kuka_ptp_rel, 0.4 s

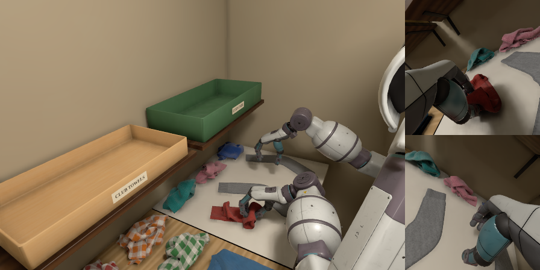R joints 3 13 -4 126 10 -82 7, 518 -206 888, 3 1 -100, 100 9 3, 60, tips 21 18 153, 30 98 155, 5 98 154. L joints 16 33 -64 122 -36 -94 87, 446 94 813, 35 14 -93, -86 -36 -37, 15, tips 22 -41 152, 30 -75 154, 6 -77 154. Torso joints 569. Base. Camera 81 824 1518, 57 -71 -41, -79 -61 -5

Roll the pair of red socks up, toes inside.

R: PTP_REL {A1 -0.19, A2 -0.01, A3 -0.03, A4 -0.14, A5 -0.02, A6 0.10, A7 -0.01}
R: GRIP(59.5)
L: PTP_REL {A1 1.23, A2 -1.14, A3 6.41, A4 2.05, A5 16.15, A6 -4.06, A7 -4.11}
L: GRIP(0.0)
L: SET_index({index_x 0.1, index_y 2.1, index_z -0.7})
L: SET_middle({middle_x -0.1, middle_y 0.9, middle_z -0.5})
SET_torso({t1 0.9})
